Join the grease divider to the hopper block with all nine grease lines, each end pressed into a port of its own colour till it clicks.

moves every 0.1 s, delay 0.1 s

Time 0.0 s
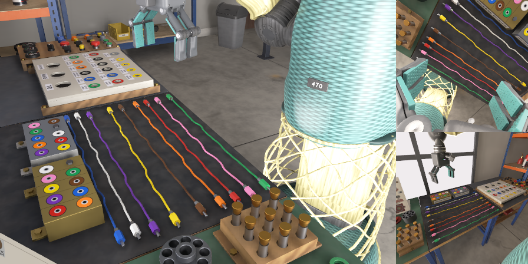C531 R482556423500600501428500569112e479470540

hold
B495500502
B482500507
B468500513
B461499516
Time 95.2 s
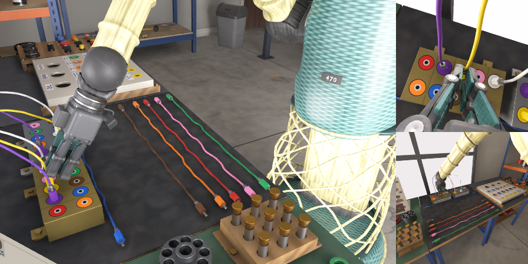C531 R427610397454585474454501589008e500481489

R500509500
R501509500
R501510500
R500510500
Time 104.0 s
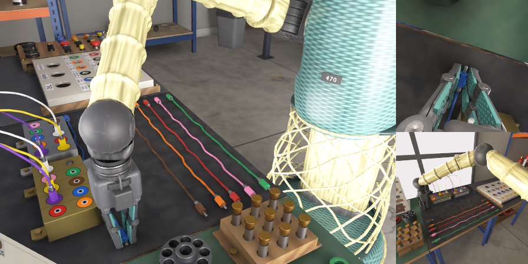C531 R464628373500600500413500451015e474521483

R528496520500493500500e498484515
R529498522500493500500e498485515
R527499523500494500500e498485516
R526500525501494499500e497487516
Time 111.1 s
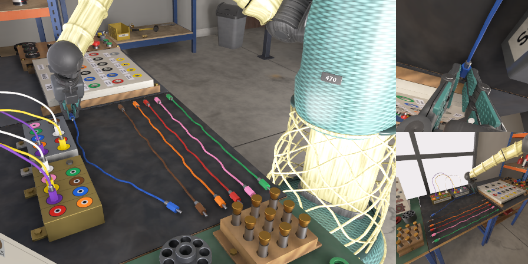C531 R403624496476587544412499453015e462505560

R522501507e503497511
R514503504e501499506
R509502502
hold
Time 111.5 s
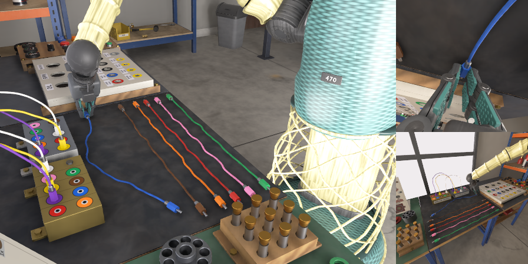C531 R411625498476587544412499453015e463504563

hold
hold
R501500500500500500520
hold
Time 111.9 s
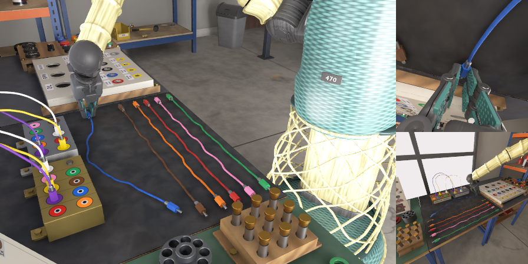C531 R412626499476587544412500453015e463504563

hold
hold
R500499499501501500500
R501497498504501501500
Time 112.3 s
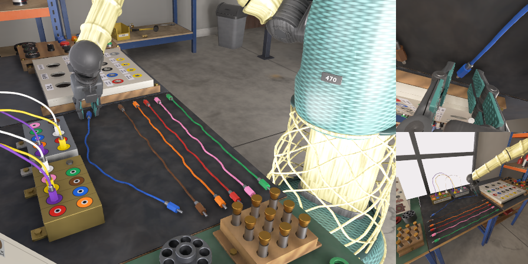C531 R412626499476587544412500453035e463504562

R502494496507501503500
R502492494511502506500
R502492493515503507500e504492452
R503494493517503507500e504496447
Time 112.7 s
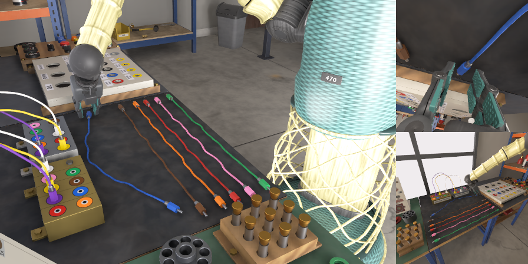C531 R412623497472579555411500455035e464501548

R503495493517503508500e505498447
R503496493517503508500
R503497492517503508500
R503498492517503507500
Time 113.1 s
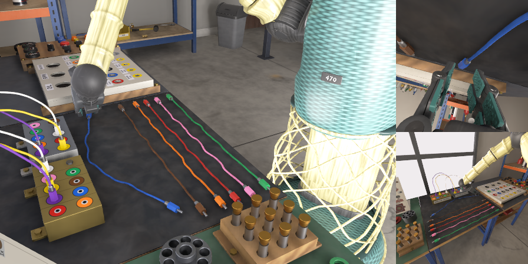C531 R413622494468559574409501460035e467501525

R503498492516503507500e506512454
R503499494512502506500
R502499496508501504500
R501498498504500502500
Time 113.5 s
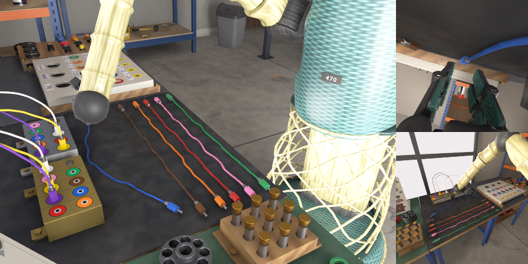C531 R414621491466541585407500463035e469505511

hold
hold
hold
R500498501497505499484
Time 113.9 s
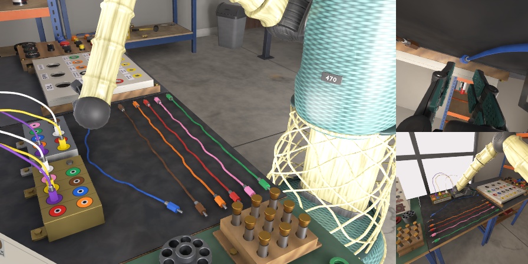C531 R415621491466537586407500463035e469505508

R499497502494509498500
R499496503492511498500
R499497503492511498500
R500501502493509498500e492505517
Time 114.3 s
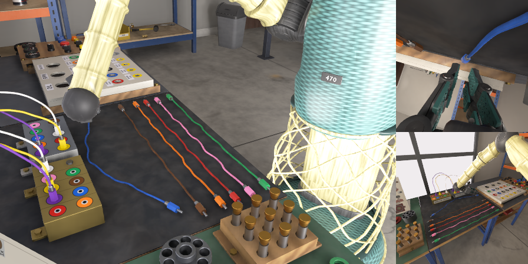C531 R414620492480547586403500477019e467505515

R500506501495507499500
R499511501
R500512501499501500500
R501510500
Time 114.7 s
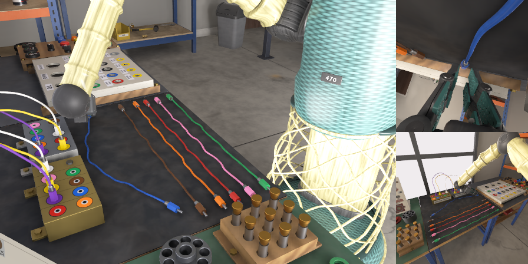C531 R414624492486551585401500483019e465509517

R501507500
R500504500500500500500
hold
hold
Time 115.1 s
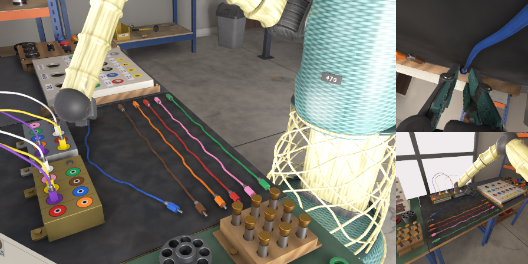C531 R414625492486551585401500483019e464510516

R500502500500500500490
R500502500500500500490
R500502500499500500483
hold
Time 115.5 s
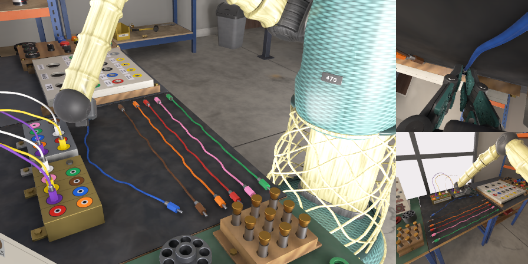C531 R414625492486551585401500484009e464510516

hold
hold
R500497500499500500500
R500488500496500500500e500492514
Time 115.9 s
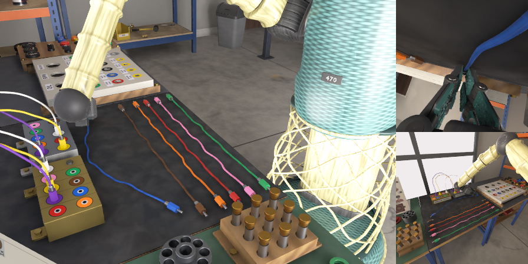C531 R414625492486552584401500484008e465509516

R499477499493500499500e502484525
R498467498489501498500e504479533
R497463495486502498500e504478540
R496461494483503498500e504480545
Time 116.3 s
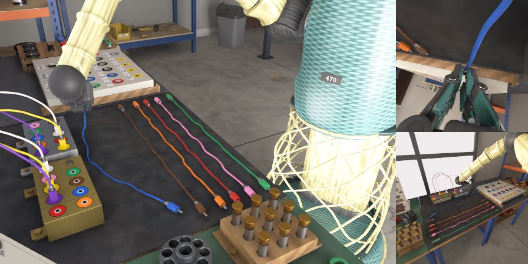C531 R413613491488564576401500485008e466501530

R495462494482504497500e504484545
R494462492482504497500e504489543
R493463489482504498500e503493539
R492464487482505498500e503495535
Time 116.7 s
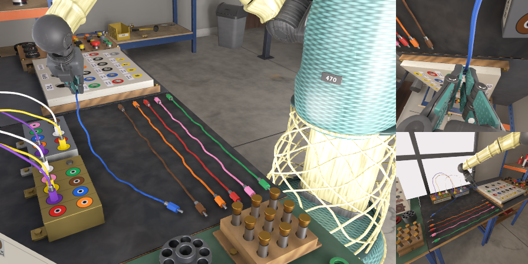C531 R410597487495583556400500490008e468496549

R492465487482505499500e502498532
R492467486482504499500
R493471486481504499500
R493476485481504500500
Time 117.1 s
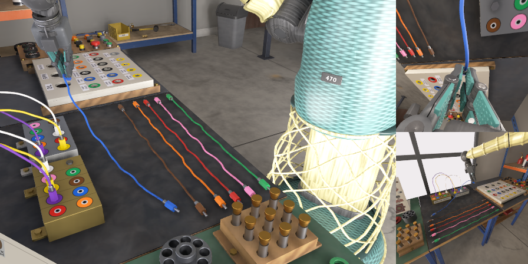C531 R407583481499595531400500497008e469495562

R493484487481505500500
R493490486481505500500
R493495487481504500500e495517529
R493498487481504501500e494520530
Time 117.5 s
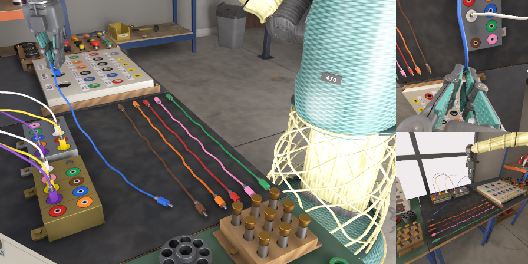C531 R404578476500600507400500503008e468498570

R494500488481504502500
R496500489481505502500
R497502492481505502500
R497504494481504502500
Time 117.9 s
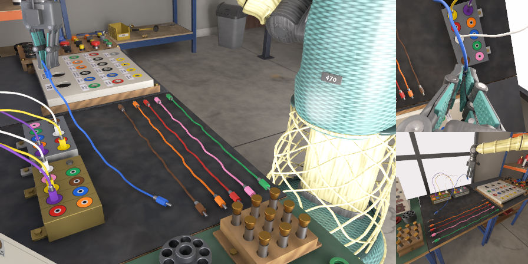C531 R401577471497597476401500511008e466508586

R498511496481504502500
R500519497481505503500
R500530494485506503500e497534527
R499542487491505502500
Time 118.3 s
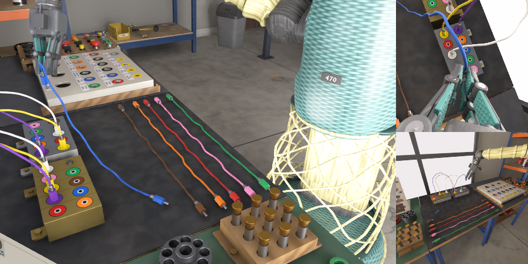C531 R400585469491588453402500518008e465522600

R497546478496503501500
R496540472
R497529471
R497520473500500500500
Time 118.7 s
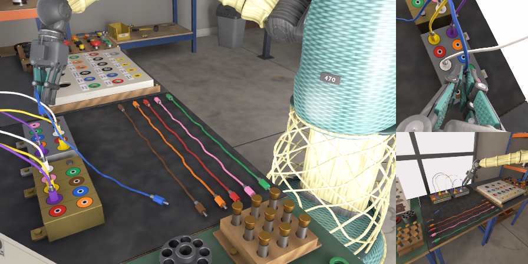C531 R398601460489586450402500521008e462523593

R497512478
R498507484
R498503492
R499501497
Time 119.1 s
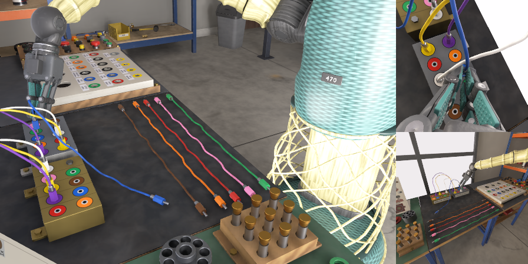C531 R396606452490586450402500521008e459522582

hold
hold
hold
hold
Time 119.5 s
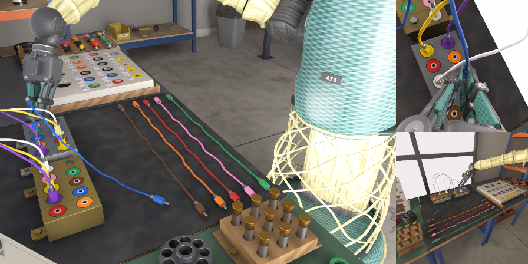C531 R396606451489586450402500521008e459522581

hold
hold
hold
hold
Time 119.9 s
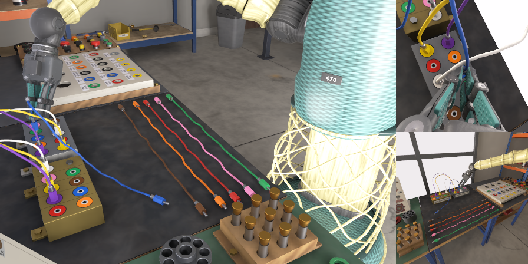C531 R396606451489586450402500521008e459522581

hold
hold
R501502498500500499500
R501504497500500498500
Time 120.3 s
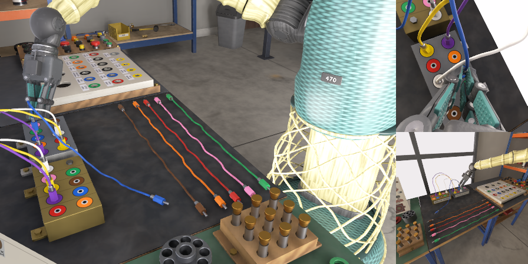C531 R396606451490586450402501521008e458522581

R501506498500500498500
R501506499
R501505500e498506501
R501505500
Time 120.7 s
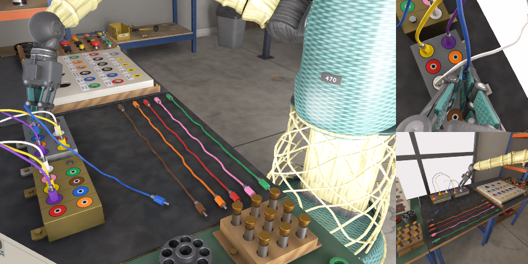C531 R396609450492586450402503521008e458524580

hold
hold
hold
hold
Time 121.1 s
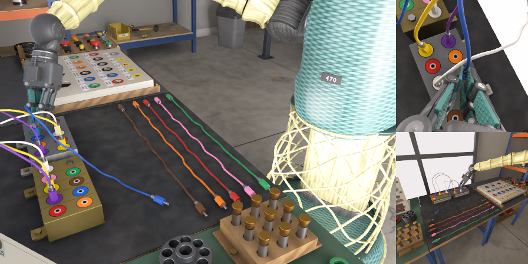C531 R396609451491586449402503521008e457524580

R501501500
R501504500
R500507500
R500509500
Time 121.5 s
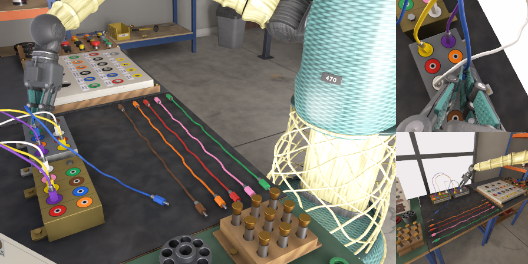C531 R396610451491586449402502521008e457525580

R501509500
R501509500
R501510500
R500509500
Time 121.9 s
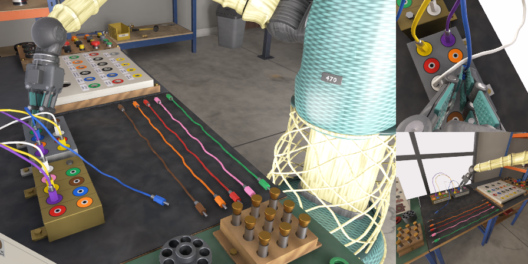C531 R396612451491585448402502521008e457525580

R501508500
R501509500
R501510500
R501511500
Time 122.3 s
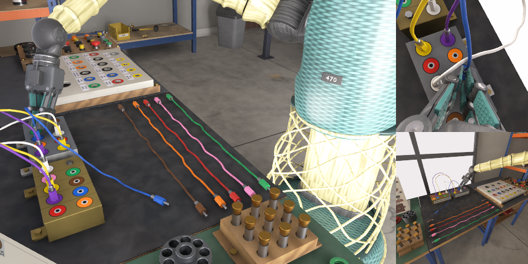C531 R396612451490585448402502521008e457526581

R501512500
R501513500
R501514500
hold
hold
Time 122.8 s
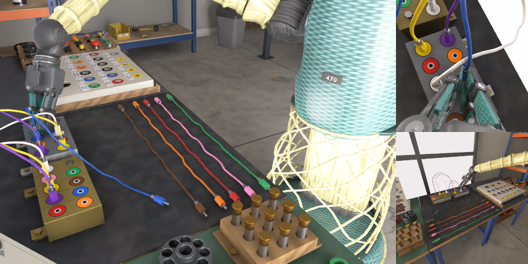C531 R396612451490584447402502521008e457526581

R501507500
R501502500
R501499500
R501497500
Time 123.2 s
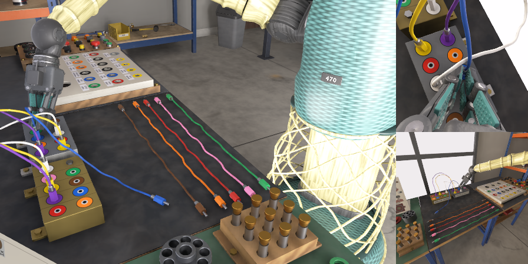C531 R396612451491585449402502521008e457525580

hold
hold
R501499500
hold
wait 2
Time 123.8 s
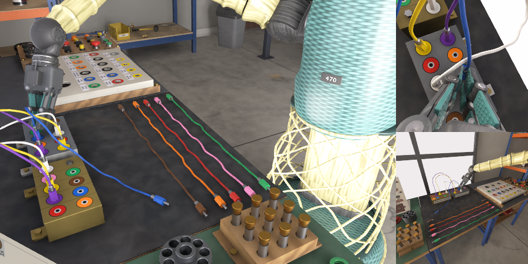C531 R396612451492586450402503521008e457525580

R501499500500500500510
R501499500500500500506
hold
hold
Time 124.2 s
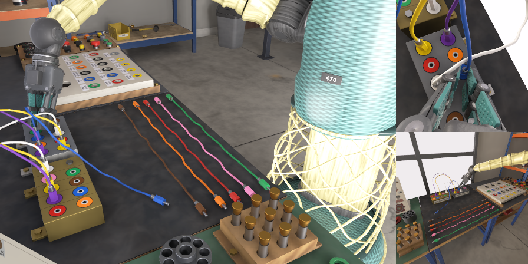C531 R396612451492586449402503521014e457525580

R501497501
R502492504
R502485508
R503478512
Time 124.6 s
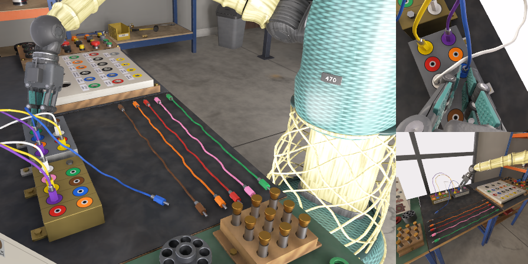C531 R397610452492586450402503521014e457524581

R503474514
R503476513
R502482510
R502492505
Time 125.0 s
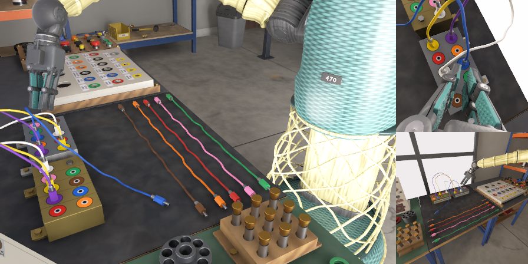C531 R398599458491586449402503521014e461522589

R501498501
hold
hold
R501490502500500500521e501501504
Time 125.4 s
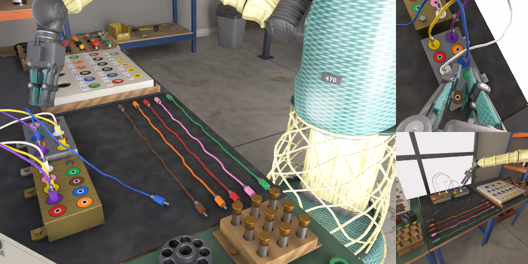C531 R398599458492586450402503521014e461522589

R502480504e504498508
R505470503500505501500e508489509
R509466500501510501500
R515471494503514500500
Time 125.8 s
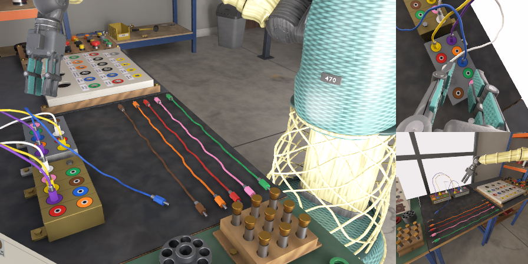C531 R399588460487586450404502528035e464518592

R519480488505517499500
R521488483507517498500
R521492482508517496500
R521495481508517495500e511465459
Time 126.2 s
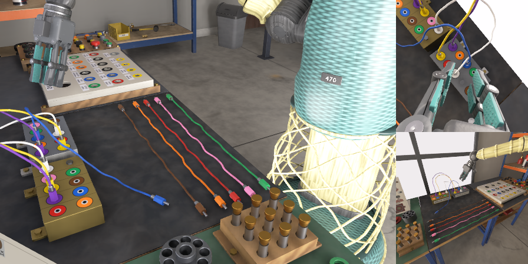C531 R408582453479590463414501551035e470499580

R521497480509516494500
R522498478510515493500
R524498476510514492500
R525497476509514491500e508485453
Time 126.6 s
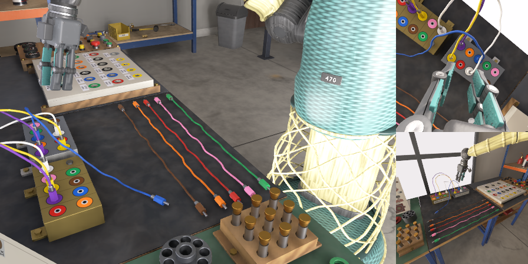C531 R417581444482596481429501570035e474487560

R525498476508514491500e507490456
R525499475508514490500e506493457
R527499475508515490500e505495457
R526500475507515490500
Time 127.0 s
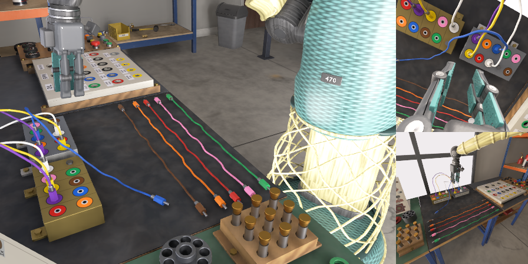C531 R428580434493600496446500584035e477484541

R526500476506514489500
R525500477505514488500
R525500478505514488500
R525500478504514488500e499509475
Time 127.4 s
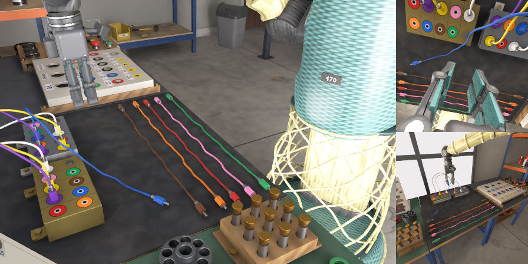C531 R439580424510599504465500594035e479484526

R525502479504514488500e497511479
R523504480503515488500
R524505480502515487500
R525508481501515487500
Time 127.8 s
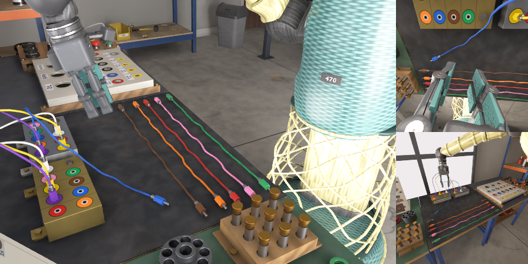C531 R449582415529596505486499599035e478489517

R524510482500515487500
R523512484500514487500
R523514485499514487500e488516500
R522517487498515487500
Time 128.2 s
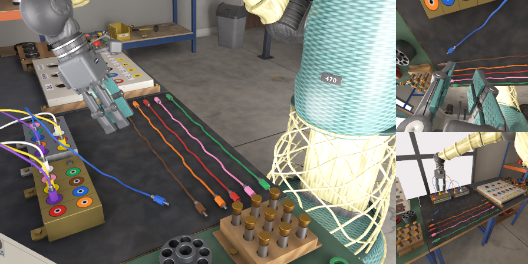C531 R460587407547588497508499600035e475494514

R519518489497515487500
R518521491497515488500
R517523492496515488500
R515526494495514487500
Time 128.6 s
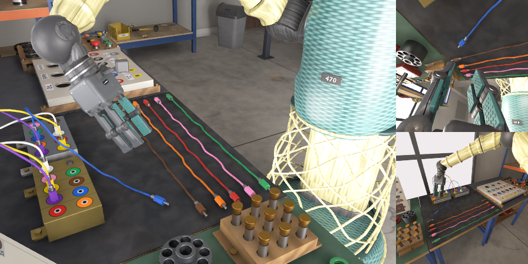C531 R468596403560578482530499595035e469501517

R513528495494513487500
R511531496493512486500
R510531498492511486500e475541521
R507530500492509486500e476544520
